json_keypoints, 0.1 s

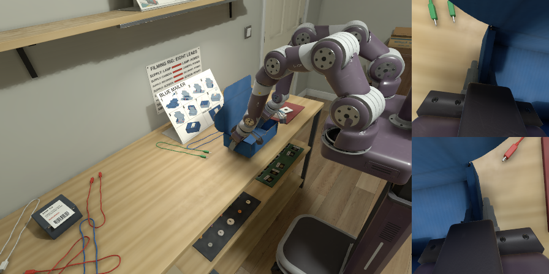R 506 -110 46, 45 -2 -89, -3 -100 1, 13. L 515 130 47, 44 0 -90, -4 -100 -2, 13. Base. Camera -9 847 751, 57 -58 -58, -75 -65 -9
{"right": {"points": [452.6, -107.3, 153.3, 506.8, -93.1, 45.9, 505.7, -126.3, 46.1]}, "left": {"points": [461.9, 130.0, 154.5, 514.4, 113.7, 46.6, 515.7, 146.9, 47.3]}, "base": [0.0, 0.0, 0.000]}

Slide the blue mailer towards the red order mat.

{"right": {"points": [451.7, -104.9, 154.1, 505.6, -98.1, 46.6, 505.1, -118.1, 47.0]}, "left": {"points": [461.0, 129.8, 154.1, 514.0, 121.6, 46.2, 514.7, 141.7, 46.9]}, "base": [-3.5, -32.9, -0.011]}
